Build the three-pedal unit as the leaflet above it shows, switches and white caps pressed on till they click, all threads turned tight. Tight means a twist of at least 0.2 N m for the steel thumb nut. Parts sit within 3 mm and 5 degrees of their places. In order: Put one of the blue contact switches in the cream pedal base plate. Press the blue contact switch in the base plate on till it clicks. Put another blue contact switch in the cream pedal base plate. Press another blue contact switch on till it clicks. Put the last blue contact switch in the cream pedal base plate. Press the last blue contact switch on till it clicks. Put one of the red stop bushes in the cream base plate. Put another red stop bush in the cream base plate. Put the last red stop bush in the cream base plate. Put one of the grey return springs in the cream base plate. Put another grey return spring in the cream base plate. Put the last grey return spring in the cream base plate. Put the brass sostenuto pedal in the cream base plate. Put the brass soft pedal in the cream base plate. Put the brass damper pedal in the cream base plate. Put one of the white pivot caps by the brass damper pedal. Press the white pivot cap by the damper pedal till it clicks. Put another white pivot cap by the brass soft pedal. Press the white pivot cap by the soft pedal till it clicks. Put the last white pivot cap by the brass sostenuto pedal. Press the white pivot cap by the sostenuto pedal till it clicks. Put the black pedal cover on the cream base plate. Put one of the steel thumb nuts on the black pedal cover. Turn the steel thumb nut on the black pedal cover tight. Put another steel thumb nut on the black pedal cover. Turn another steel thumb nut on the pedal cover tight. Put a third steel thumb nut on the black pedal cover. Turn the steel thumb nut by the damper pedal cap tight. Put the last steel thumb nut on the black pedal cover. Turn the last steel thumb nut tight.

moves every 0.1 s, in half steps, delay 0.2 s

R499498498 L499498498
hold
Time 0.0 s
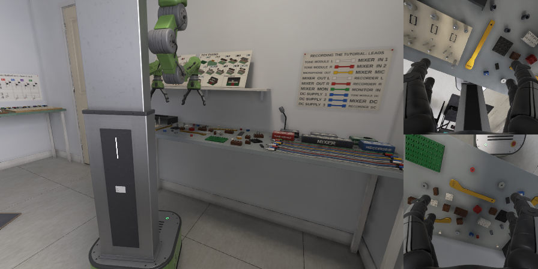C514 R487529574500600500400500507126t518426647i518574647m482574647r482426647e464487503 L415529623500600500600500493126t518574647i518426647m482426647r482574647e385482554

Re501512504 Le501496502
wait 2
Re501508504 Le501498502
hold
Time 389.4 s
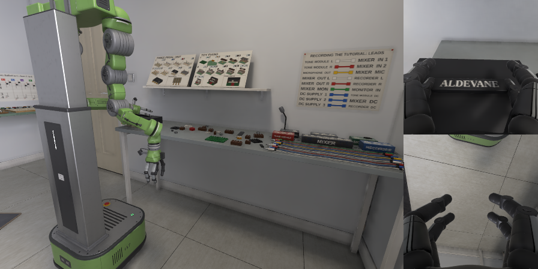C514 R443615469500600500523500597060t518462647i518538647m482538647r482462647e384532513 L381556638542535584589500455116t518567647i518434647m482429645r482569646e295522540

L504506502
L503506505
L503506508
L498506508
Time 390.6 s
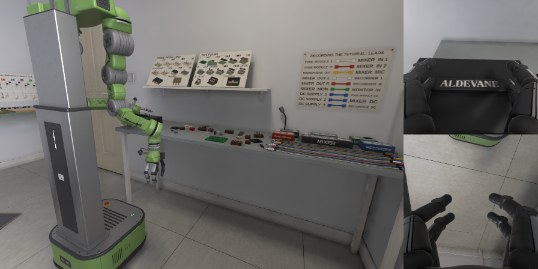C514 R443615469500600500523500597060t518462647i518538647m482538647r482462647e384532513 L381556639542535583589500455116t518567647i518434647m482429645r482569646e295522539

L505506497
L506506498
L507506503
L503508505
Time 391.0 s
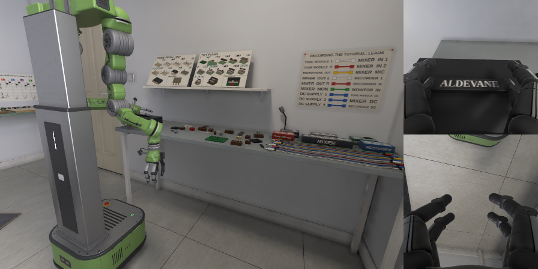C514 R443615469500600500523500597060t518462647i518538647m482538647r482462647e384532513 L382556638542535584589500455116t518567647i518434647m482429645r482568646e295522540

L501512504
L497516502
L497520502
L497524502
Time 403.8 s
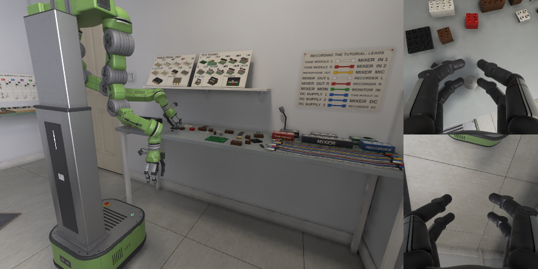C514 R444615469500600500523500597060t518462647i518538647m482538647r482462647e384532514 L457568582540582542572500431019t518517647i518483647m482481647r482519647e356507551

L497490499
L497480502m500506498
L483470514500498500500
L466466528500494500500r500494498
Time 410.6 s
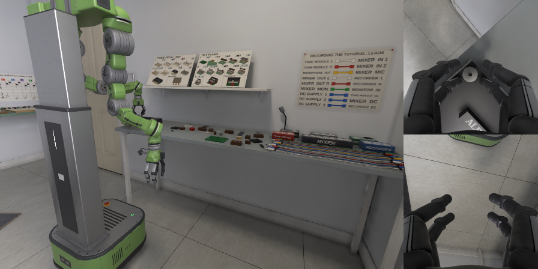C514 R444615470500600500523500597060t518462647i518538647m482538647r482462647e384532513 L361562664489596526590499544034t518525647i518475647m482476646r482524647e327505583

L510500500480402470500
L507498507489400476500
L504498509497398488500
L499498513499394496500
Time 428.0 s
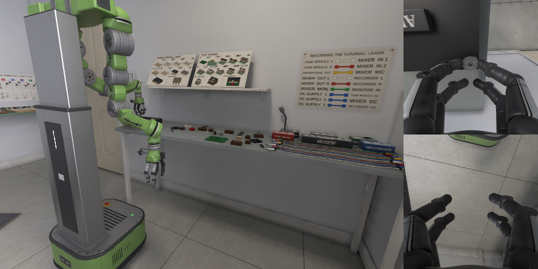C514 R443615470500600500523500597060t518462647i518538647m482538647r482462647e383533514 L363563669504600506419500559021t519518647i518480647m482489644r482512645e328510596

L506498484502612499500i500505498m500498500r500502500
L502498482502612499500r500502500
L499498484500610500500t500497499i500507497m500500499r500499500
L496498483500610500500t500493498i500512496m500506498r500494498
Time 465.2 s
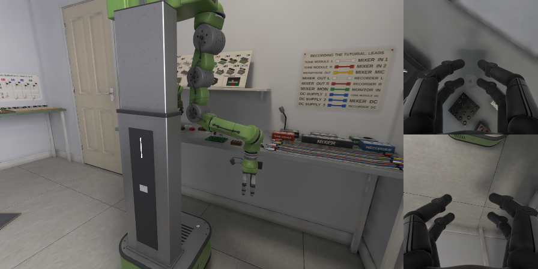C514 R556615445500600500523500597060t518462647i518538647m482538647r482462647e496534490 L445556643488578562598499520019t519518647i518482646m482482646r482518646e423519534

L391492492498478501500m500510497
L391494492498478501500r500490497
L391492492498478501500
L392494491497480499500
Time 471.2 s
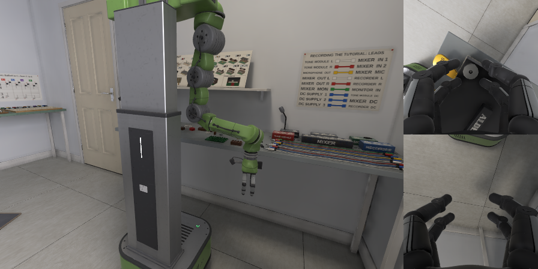C514 R556615446500600500523500597060t518462647i518538647m482538647r482462647e496534490 L348563635482598498487499599034t519525647i518475646m482476647r482524646e396504568

L498496511514398481500
L491496508509396492500
L488498503504394499500
L487498502501394502500
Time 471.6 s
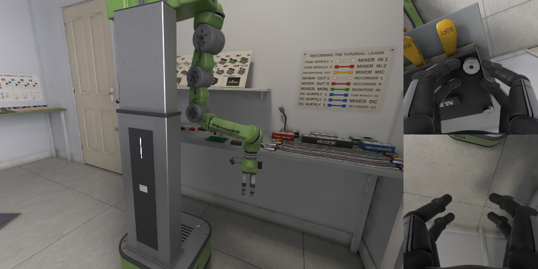C514 R556615445500600500523500597060t518462647i518538647m482538647r482462647e496534490 L349563638504600504424500565034t519525647i518475646m482475646r482525646e389503571

L486498500500392500500
L486498497500392500500
L487500492500392500500
L489498491500394500500
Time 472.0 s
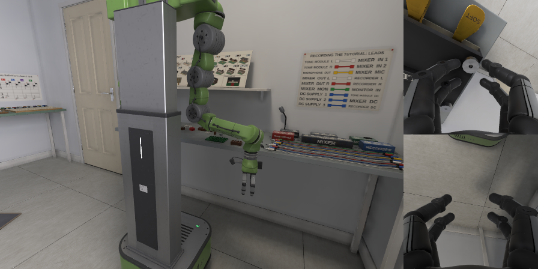C514 R556615445500600500523500597060t518462647i518538647m482538647r482462647e496534490 L345563639500600507400500491034t519525647i518475646m482475646r482525646e388506570

L489496488501396502500
L491498487501396502500
L495498486500400500500
L497498485500402500500
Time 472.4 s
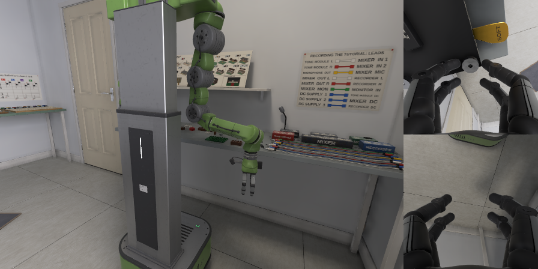C514 R556615446500600500523500597060t518462647i518538647m482538647r482462647e496534490 L342563637495600505436500423034t519525647i518475646m482475646r482525646e388508570

L499498484500406500500
L502498484500412500500
L504496485500416500500
L507498488500420500500
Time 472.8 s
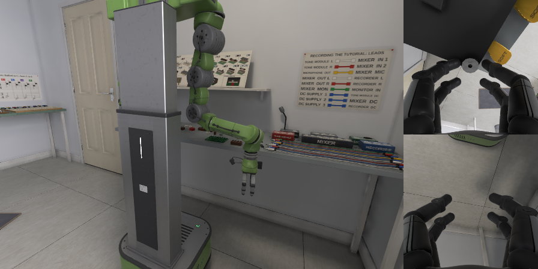C514 R556615446500600500523500597060t518462647i518538647m482538647r482462647e496534490 L341563634493600500504500400034t519525647i518475646m482475646r482525646e388509570

L506498491500428500500
L508500490500434500500
L504498492500452500500t500495500i500505500m500505500r500495500
L504498495500476500500
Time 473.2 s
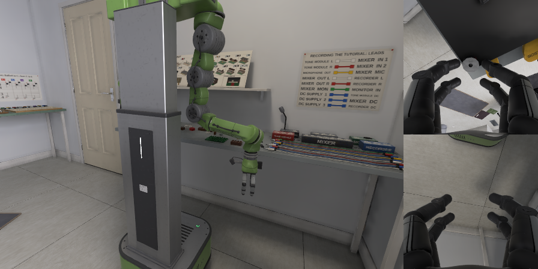C514 R556615445500600500523500597060t518462647i518538647m482538647r482462647e496534490 L342563632494600496559500419034t519525647i518475646m482475646r482525646e388510570

Lt500495500
Lt500496500i500505500m500505500r500495500
Lt500496499i500506499m500506499r500494499
Lt500485494i500521491m500521491r500479491
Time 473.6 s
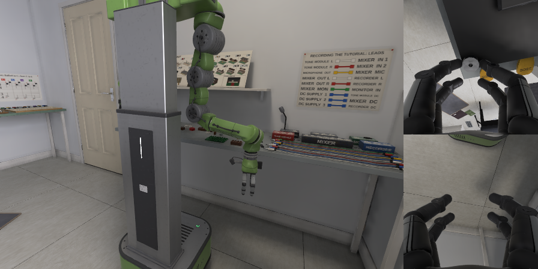C514 R556615446500600500523500597060t518462647i518538647m482538647r482462647e496534490 L343563631495600495576500435025t519520647i518479646m482479646r482520646e388510570

Lt500476488i500534482m500532482r500468482
Lt500478489i500532483m500526486r500474486
Lt500480491i500529486m500515493r500485493
Lt500482493i500526489m500512495r500488495
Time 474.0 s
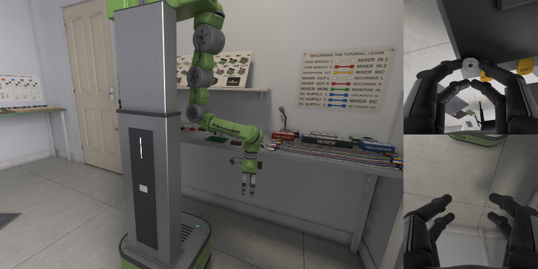C514 R556615446500600500523500597060t518462647i518538647m482538647r482462647e496534490 L343563631495600495575500434019t519517646i518482646m482494641r482505641e388510570

Lt500484494i500524490m500510496r500490496
Lt500486495i500522492m500508497r500492497
Lt499488495i500519493m500505498r500495498
Lt499490497i500515495m500502500r500498500
L500496500500506500500t500494498i500510497m500497501r500503501
L497496502500532500500t500495499i500507498m500495502r500505502
Re498500501 L495494506500564500500t500496499i500505499m500494502r500506502e500488500
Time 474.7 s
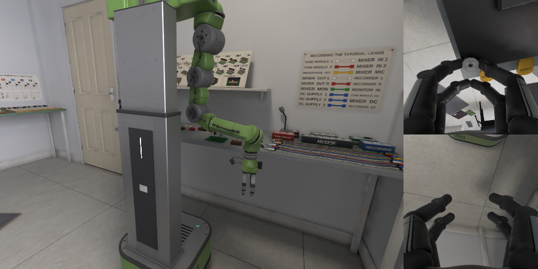C514 R556615446500600500523500597060t518462647i518538647m482538647r482462647e496534490 L343563631495600495575500434020t518518646i518482646m482493643r482506643e388510570

L494494509500590500500t500496499i500504499m500494502r500506502
L493496512500604500500t500497499i500503499
L497496514502610499500m500496501r500504501
L500496514502612499500i500503499
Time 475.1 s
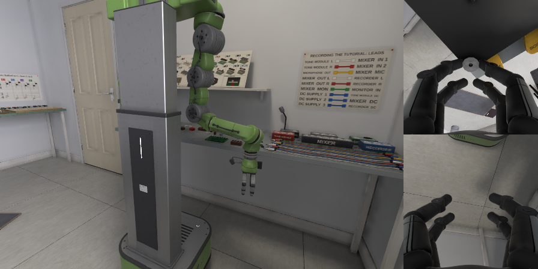C514 R556615446500600500523500597060t518462647i518538647m482538647r482462647e496534490 L342563633493600497533499406022t519518647i518481647m482487645r482513645e388508571

L503496515500612500500t500496498i500505498m500501500r500499500
L506496513500612500500t500493498i500509497m500504499r500496499
L511496512502612499500t500492497i500511496m500507498r500493498
L511496509502612499500t500491496i500513495m500507497r500493497
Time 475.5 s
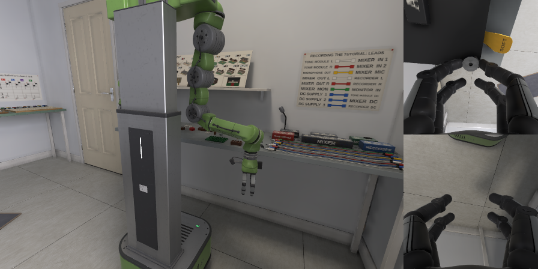C514 R556615445500600500523500597060t518462647i518538647m482538647r482462647e496534490 L342563637494600503452499412022t519518647i518481647m482485645r482514645e388507571

L514496507501612502500t500492497i500511496m500504498r500496498
L517496503501612502500t499495498i500509497m500499500r500501500
L517496500500612500500i500508498m500497502r500503502
L517496496500612500500
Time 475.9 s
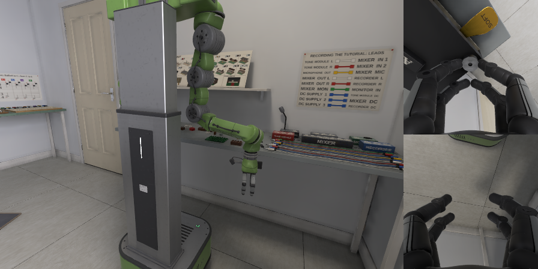C514 R556615446500600500523500597060t518462647i518538647m482538647r482462647e496534490 L345563639498600507403500476021t519517646i518481647m482492643r482508643e388506571

L515496494500612500500r500502501
L515498490500612500500t500496499m500499500
Re498500501 L514496488500614500500t500497499i500508497m500498500r500502500e498478501
L512496485500614500500i500507498m500497501r500503501
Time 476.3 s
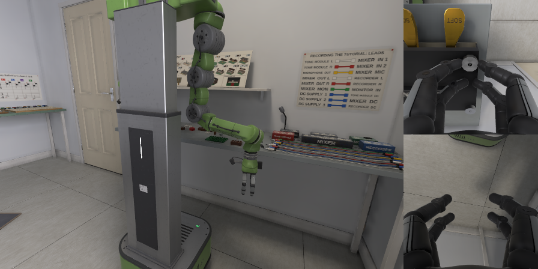C514 R556615446500600500523500597060t518462647i518538647m482538647r482462647e496534490 L348563639504600506417500555021t518517646i518480647m482489645r482511645e388504571

L508496483500612500500t500498500i500506498
L505496482500612500500t500496499i500509497m500500499r500501500
L500498483500612500500i500510497m500502499r500498499
L498498482500612500500i500508498m500501500r500499500
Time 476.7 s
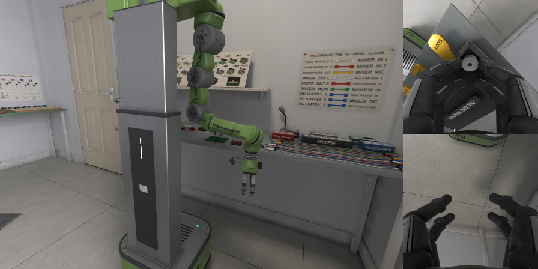C514 R556615445500600500523500597060t518462647i518538647m482538647r482462647e496534490 L350563636507600501485500599022t518518647i518480647m482487645r482513645e389500570

L493496483500612500500t500497499m500499501
L490498485500612500500i499507498r500501501
L488498486500612500500t500498499i499506498m500498500r500502500
L486496490500610500500t500499499i500504498
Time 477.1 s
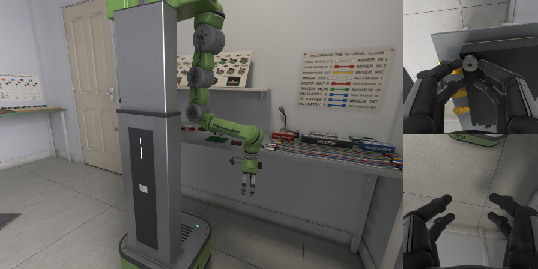C514 R556615445500600500523500597060t518462647i518538647m482538647r482462647e496534490 L350563632506600496563500578022t518518647i518480647m482487645r482512645e389496570

L486498493500598500500t500499500i500501500m500499500r500500499
L489498495500576500500t500499500i500499500m500501500r500499500e502496499
L499498498501516502500t500501500i500498500m500499500r500501500e502506499
L509498499500454500500i500498500
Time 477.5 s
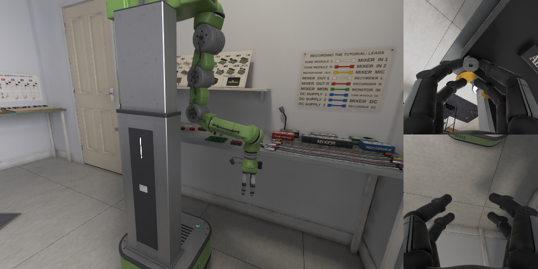C514 R556615445500600500523500597060t518462647i518538647m482538647r482462647e496534490 L346563630501600493599500513024t518520647i518480647m482486645r482513645e388493571

L514498503500414500500t500502499i500497500m500497500r500503500
L513498505500396500500t500505500i500495500m500493501r500508501
L513498508500390500500i500496500m500492501r500509501
L511498509500390500500t500503500i500498500m500493501r500508501
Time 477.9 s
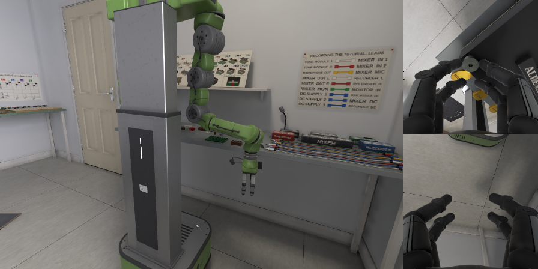C514 R556615446500600500523500597060t518462647i518538647m482538647r482462647e496535490 L348563631503600494588500548028t518521647i518477647m482484645r482515645e388495571

L508498512500390500500m500495501
L506498513500390500500
L502498513500390500500i500501499
L498498516500390500500
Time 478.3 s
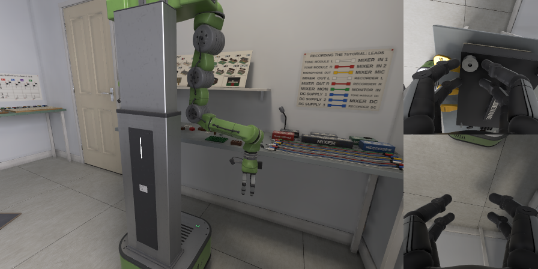C514 R556615446500600500523500597060t518462647i518538647m482538647r482462647e496535490 L350563634507600498525500597035t518525647i518474647m482476646r482524646e388499571

L495498513501388502500
L493498512501388502500
L490498510500390500500r500501500
L487498506500390500500
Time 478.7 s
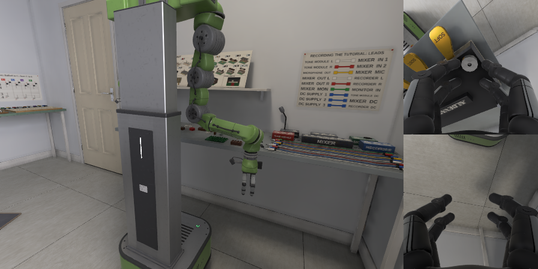C514 R556615446500600500523500597060t518462647i518538647m482538647r482462647e496535490 L349563637506600504446500584034t518525647i518475646m482476647r482524646e388503571

L485498503500390500500
L486498500500390500500
L484498498500390500500
L485498496500388500500
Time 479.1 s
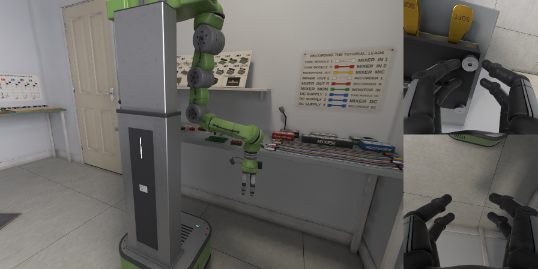C514 R556615446500600500523500597060t518462647i518538647m482538647r482462647e496535490 L346563639502600507402500518034t518525647i518475646m482476647r482525646e388506571

L486498490500388500500
L489498488501390502500
L491498487501390502500
L494498485500390500500
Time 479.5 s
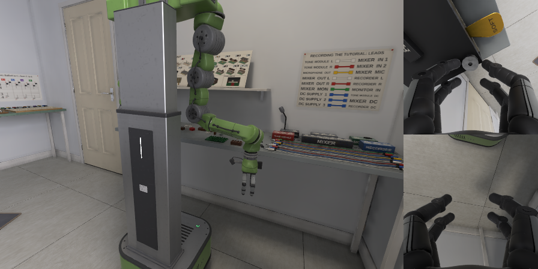C514 R556615446500600500523500597060t518462647i518538647m482538647r482462647e496535490 L343563638496600506420500440034t518525647i518475646m482476647r482525646e388508571

L495498482500390500500
L499498481500388500500
L504498481500390500500
L506496484500390500500
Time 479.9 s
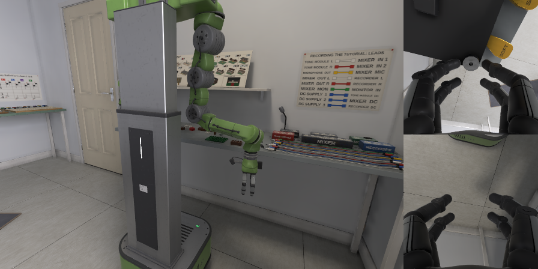C514 R556615446500600500523500597060t518462647i518538647m482538647r482462647e496535490 L341563635493600501490500401034t518525647i518475646m482476647r482525646e388509571

L509498484500390500500
L510498486500392500500t500497500i500502500m500503500r500498500
L512498489500404500500t500495500i500504500m500505500r500496500
L512498492500420500500t500495500m500505500
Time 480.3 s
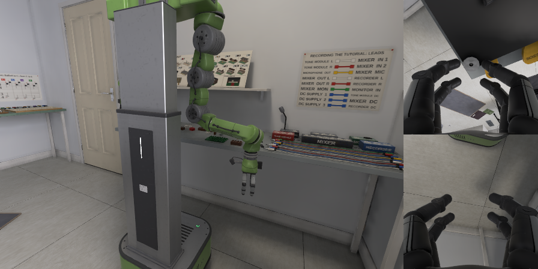C514 R556615445500600500523500597060t518462647i518538647m482538647r482462647e496535490 L343563632495600496566500424034t518525647i518475646m482476647r482525646e388511571

L508498494499454498500t500495500i500504500m500505500r500496500
L502498496500484500500i500504500r500496500
Li500504500r500496500
L502498499500500500500t500490496i500513496m500514495r500488496
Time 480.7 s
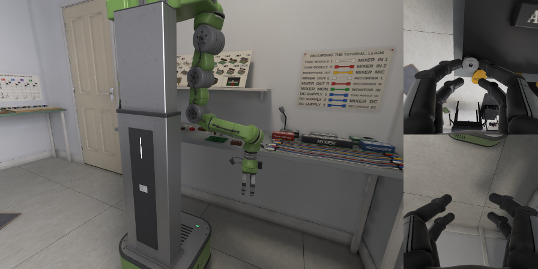C514 R556615446500600500523500597060t518462647i518538647m482538647r482462647e496535490 L344563630498600493593500463024t518519647i518479646m482481647r482521646e388511571

Lt500480491i500525488m500526487r500476488
L499498498500506500500t500480491i500527487m500526487r500476488
L496498501500534500500t500484493i500522490m500512494r500489495
L492498503500568500500t500484494i500520492m500508497r500492498
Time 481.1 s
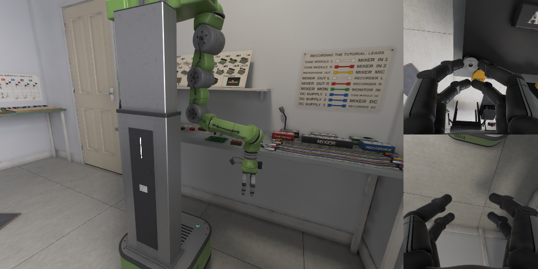C514 R556615446500600500523500597060t518462647i518538647m482538647r482462647e496535490 L344563630498600493593500463019t518517646i518482646m482496641r482507641e388511571

L490498507500596500500t500486495i500518493m500506498r500494499
L490498510502610499500t500487496i500517494m500504499r500495499e499490498
Re502494499 L492498513502616499500t500489496i500514495m500502499r500498499e501488497
L495498513500618500500t500491497i500510497m500499500r500501500
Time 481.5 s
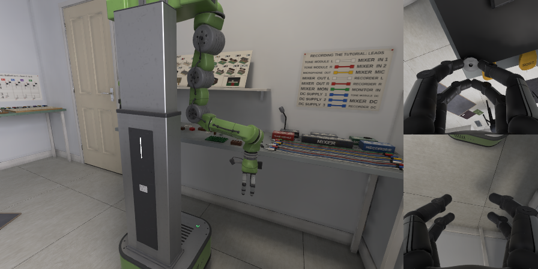C514 R556615445500600500523500597060t518462647i518538647m482538647r482462647e496535490 L342563632495600495560499420019t518518646i518482646m482495642r482507642e388511571

L498498516501620502500t500493498i500508498m500497502r500504502
L501498516503620501500t500495498i500506498m500495502r500505502
L505498514502618499500t500496499i500504499m500495502r500506502
L509498513500618500500t500496499i500503499m500495502r500505502
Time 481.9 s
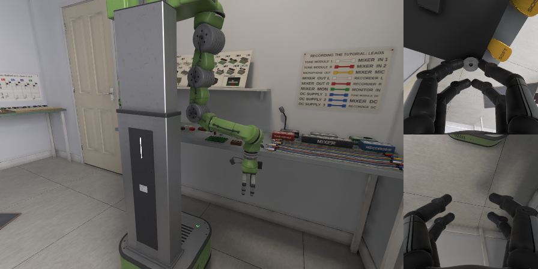C514 R556615445500600500523500597060t518462647i518538647m482538647r482462647e496534490 L342563636493600501476500403020t518518647i518481646m482493643r482510644e388509571

L512498511500618500500t500497499m500496501r500504501
L516498509500618500500
L517498503500618500500
L517498500502620499500t500496499i500507498m500502500r500498500
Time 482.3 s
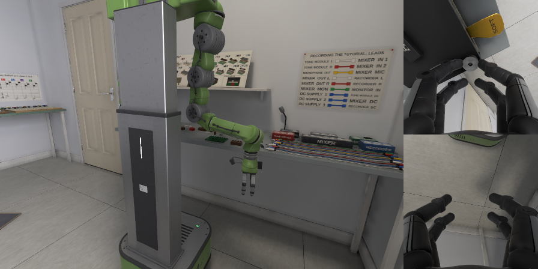C514 R556615445500600500523500597060t518462647i518538647m482538647r482462647e496534490 L344563639497600506410500456022t519518647i518480647m482488645r482515646e388507571

L518498498502620499500t500493498i500511497m500505498r500495498
L517498493502618499500i500512497m500507498r500494498
L517498489500618500500t500494498i500510497m500504499r500497499
L513498487500618500500t500496499i500508498m500499501r500501501
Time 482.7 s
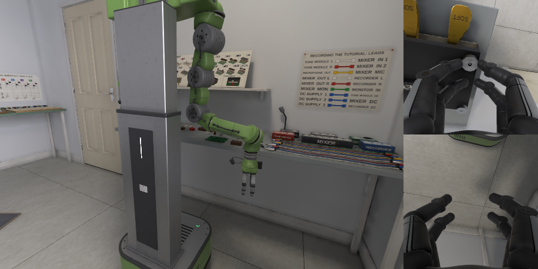C514 R556615446500600500523500597060t518462647i518538647m482538647r482462647e496534490 L348563639503600506409501542021t519517647i518480647m482490644r482513645e388505571

L510498483500620500500t500497499i501506498m500496501r500504501
Re500502500 L506498481502620499500t500498499i501505498m500495501r500504501e501478497
L502498482502620499500i501504499m500496501r500504501
L499498481500618500500t500498499i501504499m500496501r500503501
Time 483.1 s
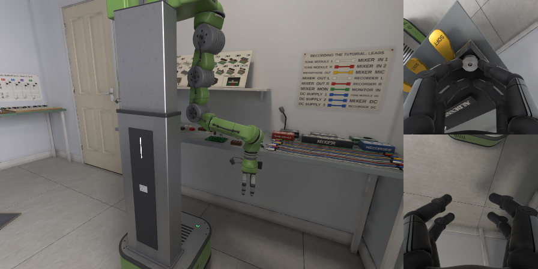C514 R556615446500600500523500597060t518462647i518538647m482538647r482462647e496534490 L350563636507600501474501597021t519517647i518480647m482490645r482513645e388503571

L495498482500618500500t499497499i501507498m500500501r500501500
L492498484500618500500t499494498i501510496m500504498r500496498
L490498485500620500500t500493498i501512496m500507498r500493498
L487498487500618500500t500494498i501508497m500504498r500496499
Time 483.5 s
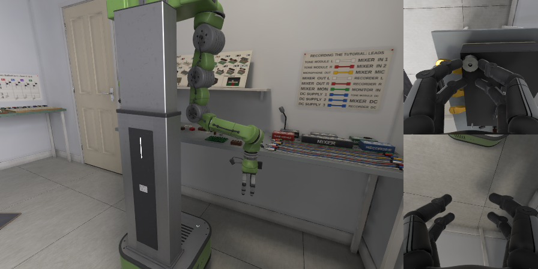C514 R556615445500600500523500597060t518462647i518538647m482538647r482462647e496534490 L350563632506600496558500582022t518518647i518480647m482487646r482516645e388498571

L487498492502604499500t500498500i500503500m500498501r500501501
L489496495500580500500t500501500i500499500m500495502r500505501
L498498497500518500500t500502500i500498500m500494502r500506501
L507498500500454500500t500502500i500497500m500495501r500506501
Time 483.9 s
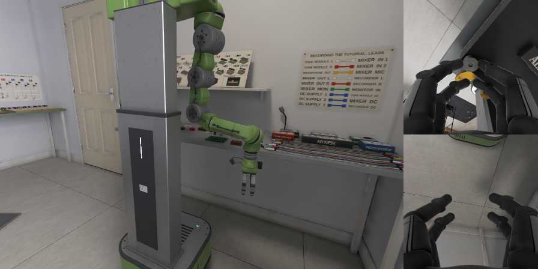C514 R556615445500600500523500597060t518462647i518538647m482538647r482462647e496534490 L347563630501600493599500515022t518518647i518480647m482490644r482512645e388495571

L514498503500414500500t500502499i500497500m500495500
L514498507500396500500t500505499i500494500m500492500r500507500
L513500508500390500500t500505500i500497500m500491501r500506501
L510498510500388500500r500505501
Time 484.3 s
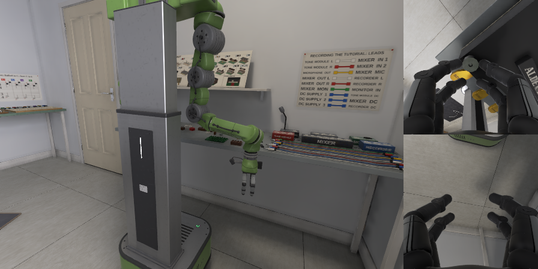C514 R556615446500600500523500597060t518462647i518538647m482538647r482462647e496534490 L348563631504600494587500549028t518521647i518477647m482484646r482518646e388496571

L508498512500388500500t500501500m500495501
L505498514500390500500
L502498513500390500500r500501500
L497498514500388500500
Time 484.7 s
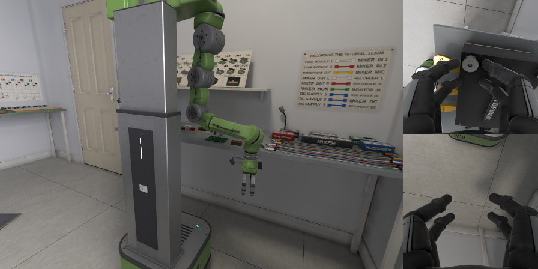C514 R556615446500600500523500597060t518462647i518538647m482538647r482462647e496534490 L350563634507600498523500597035t518525647i518474647m482476647r482524646e388500571

L495498513500388500500
L492498513501390502500
L490498510499390503500
L489498505500390500500
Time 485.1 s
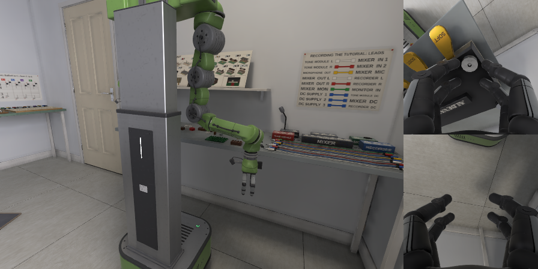C514 R556615446500600500523500597060t518462647i518538647m482538647r482462647e496534490 L349563638506600504444500583034t518525646i518474647m482475647r482525646e388503571

L487498502500388500500
L484498498500388500500
L484498498500390500500
L484498494500390500500
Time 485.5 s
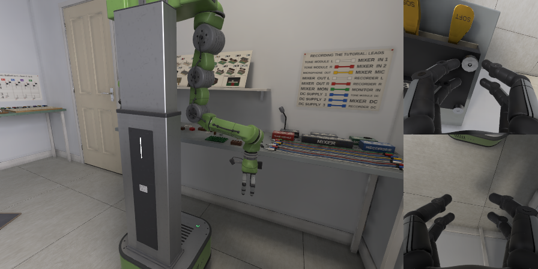C514 R556615446500600500523500597060t518462647i518538647m482538647r482462647e496534490 L346563639501600507401500515034t518525646i518474647m482475647r482525646e388506571

L486498490500388500500
L489498488500388500500
L493498486500390500500
L494498485500390500500
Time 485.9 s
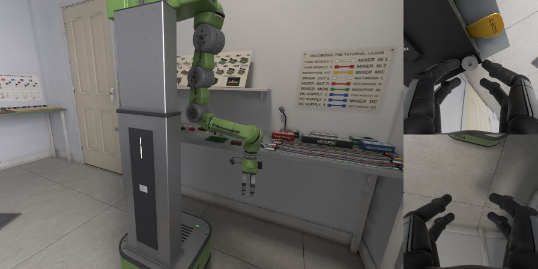C514 R556615446500600500523500597060t518462647i518538647m482538647r482462647e496534490 L343563638496600505422500438034t518525646i518474647m482475647r482525646e388508571

L498498482498388501500
L499498481498388501500
L503496483500390500500
L506498484500390500500
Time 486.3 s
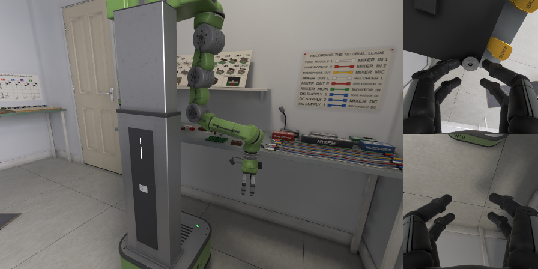C514 R556615445500600500523500597060t518462647i518538647m482538647r482462647e496534490 L341563635494600500493500400034t518525646i518474647m482475647r482525646e388509571

L509498484500388500500
L512498485498392501500t500498500i500503500m500503500r500498500
L512498489498404501500t500495500i500505500m500505500r500495500
L512498492500420500500i500505500m500505500
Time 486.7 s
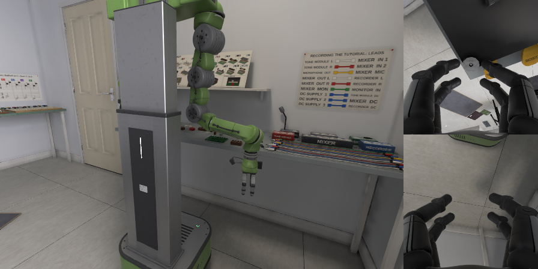C514 R556615446500600500523500597060t518462647i518538647m482538647r482462647e496534490 L343563631495600495568500427034t518525646i518475647m482475647r482525646e388510571

L508498494501454502500t500495500i500505500m500505500r500495500
L502498496500484500500t500499500i500501500m500501500r500499500
Lt500493497i500511496m500511496r500489496
Lt500483492i500526488m500525488r500475489
